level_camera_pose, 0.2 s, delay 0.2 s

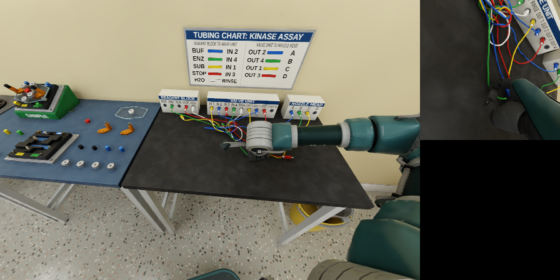R 179 506 343, 23 94 -27, 16 23 96, 0, tips 33 78 94, 29 110 121, 5 40 64, -10 37 59, -22 37 54. Base. Head -14 46. Camera 536, 0 72 69, 100 0 0
R545627336523594473516523596000t500500500i500500500m500500500r500500500l500500500 B500500500 E500500

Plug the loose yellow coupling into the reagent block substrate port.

R546627333523593473516524596000t500500501i499496502r500500501 E499500
